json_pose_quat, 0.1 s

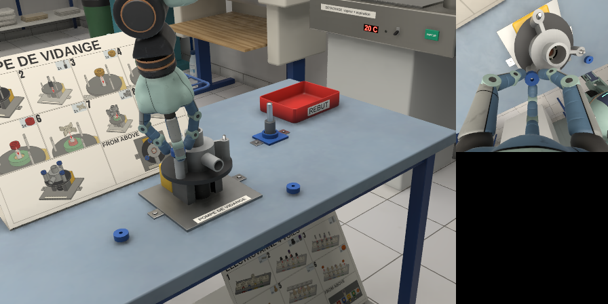R 454 331 128, 8 -18 -98, -83 -56 3, 23, tips 0 -20 147, 17 11 148, -16 10 147. Base. Camera -247 751 514, 72 -54 -44, -62 -78 -5
{"arm": {"position": [0.454, 0.331, 0.128], "rotation": [0.059, 0.880, -0.465, 0.077], "gripper": 0.023, "thumb": [0.000, -0.020, 0.147], "index": [0.017, 0.011, 0.148], "middle": [-0.016, 0.010, 0.147]}, "base": [0.000, 0.000, 0.000]}

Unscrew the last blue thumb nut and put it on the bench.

{"arm": {"position": [0.455, 0.331, 0.130], "rotation": [0.050, 0.820, -0.564, 0.082], "gripper": 0.030, "thumb": [0.000, -0.024, 0.147], "index": [0.020, 0.012, 0.148], "middle": [-0.019, 0.012, 0.146]}}
